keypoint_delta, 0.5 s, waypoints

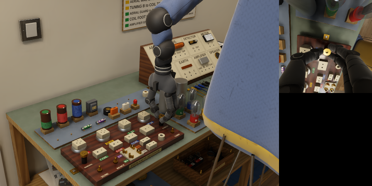R 106 602 1032, 3 100 1, 78 -2 -62, 11, tips 0 -17 175, 15 17 178, -15 18 178. Base. Camera 670, 2 44 90, 100 -4 0

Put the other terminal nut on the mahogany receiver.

R503499501525499501473501500t500509496i500491497m500491497 B500500500
